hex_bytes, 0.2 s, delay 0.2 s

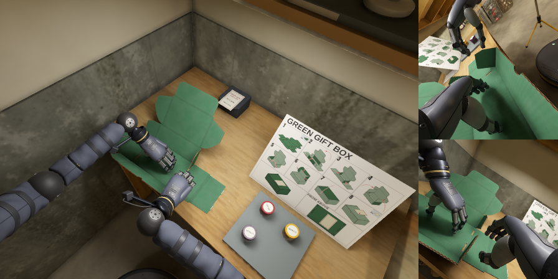R -84 771 324, 6 92 38, 49 -36 79, 38, tips 15 20 124, 21 73 125, 4 73 125, -13 74 122, -28 76 110. L -178 840 449, 6 100 6, -84 1 55, 85, tips 15 2 125, 22 -98 126, 4 -98 125, -12 -99 122, -28 -99 105. Base. Camera 1714, 3 83 56, 100 -3 0

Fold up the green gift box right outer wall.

7E577B7CC8008008008287FF7F380080082280080080C8008008218008008228008DE81A8088008008001448008008008008008008027F47FD800800800800800800800800800
